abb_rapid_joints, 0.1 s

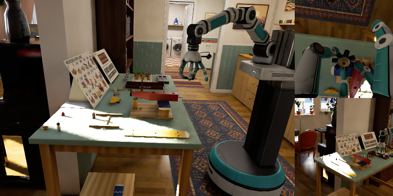R joints -31 49 61 0 70 -12, 649 351 189, 0 0 -100, 73 68 0, 49, tips 0 -31 146, 89 -29 145, 19 27 146, -20 27 146, -90 -29 145. Torso joints 709. Base. Camera 907 1482 455, -2 -94 -34, -100 0 4
MoveAbsJ [-30.7,48.7,60.9,0.1,70.5,-12.2], vmax, fine, tool0;
g_MoveTo 49.1;
Set_thumb [0.0,-31.2,146.2];
Set_index [89.1,-28.7,144.8];
Set_middle [18.9,27.1,146.1];
Set_ring [-19.7,26.9,146.2];
Set_little [-89.8,-29.4,144.9];
Set_torso [709.1];
Set_base [0.0,0.0,0.0];

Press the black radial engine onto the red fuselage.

MoveAbsJ [-30.8,48.8,60.7,0.0,70.6,-12.2], vmax, fine, tool0;
g_MoveTo 34.2;
Set_thumb [0.0,-18.9,141.4];
Set_index [89.1,-28.6,144.7];
Set_middle [11.9,18.1,141.2];
Set_ring [-12.6,17.0,141.3];
Set_little [-90.4,-29.0,145.0];
Set_base [-4.2,-5.0,0.0];
